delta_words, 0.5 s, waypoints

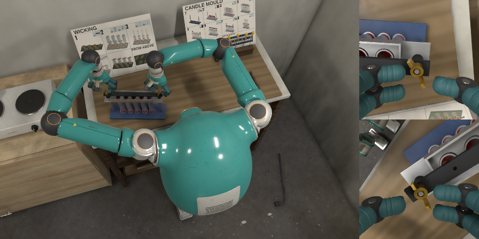R -118 1124 751, -2 100 1, -84 -2 54, 26, tips 0 -22 129, 12 22 130, -12 21 130. L -372 1119 759, 0 100 1, -100 0 1, 26, tips 0 22 130, 12 -21 131, -12 -21 131. Base. Camera 2193, -2 88 47, 100 2 0

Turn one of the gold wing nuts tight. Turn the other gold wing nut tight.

R down 16 away 1 ccw 30 open 1t500500500i500500500m500500500 L right 1 down 16 near 1 ccw 30 close 1t500500499i500500500m500500500 B500500500
